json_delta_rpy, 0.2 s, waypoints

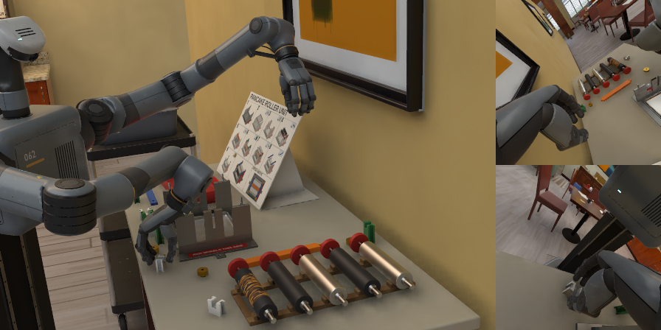R 359 46 26, 1 0 -100, -95 -30 -1, 30, tips 17 24 123, 26 70 125, 6 70 124, -15 70 121. L 580 437 297, 0 0 -100, -71 71 0, 20, tips 17 -28 123, 25 -66 124, 6 -65 125, -14 -66 121. Base. Camera 1105 -1080 666, -39 87 -31, 92 38 -8

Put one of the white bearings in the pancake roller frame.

{"right": {"position": {"x": 0.4, "y": -0.8, "z": -12.1}, "rotation": {"roll": 0.2, "pitch": -0.1, "yaw": -0.2}, "thumb": {"thumb_x": 0.1, "thumb_y": -0.3, "thumb_z": 0.1}, "index": {"index_x": -0.2, "index_y": -0.4, "index_z": 0.5}, "middle": {"middle_x": 0.0, "middle_y": 0.1, "middle_z": -0.7}, "ring": {"ring_x": -0.4, "ring_y": -0.1, "ring_z": 0.0}}, "left": {"position": {"x": 0.1, "y": -0.2, "z": 0.1}, "grip": 0.22, "thumb": {"thumb_x": 0.1, "thumb_y": 0.1, "thumb_z": -0.2}, "index": {"index_x": -0.2, "index_y": 0.2, "index_z": -0.1}, "middle": {"middle_x": 0.0, "middle_y": 0.1, "middle_z": 0.0}, "ring": {"ring_x": 0.1, "ring_y": 0.6, "ring_z": 0.0}}, "base": {"forward": 0.1, "left": 0.0, "turn_left": 0.0}}
